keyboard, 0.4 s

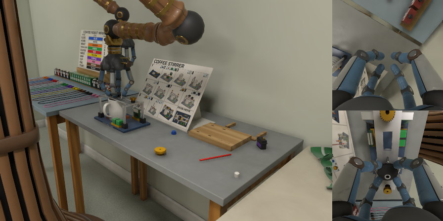R -229 312 1223, 0 100 -1, -100 0 3, 49, tips 0 -34 178, 34 0 178, 0 35 179, -35 0 178. L -246 245 1583, -1 100 0, -46 -1 89, 32, tips 0 26 179, 25 0 179, 0 -26 179, -25 0 178. Base. Camera 452, 0 31 95, 100 -1 0

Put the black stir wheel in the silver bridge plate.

R> f5 x15 thumb 0 -1 1 index 3 0 1 middle 0 2 1 ring -2 -1 1
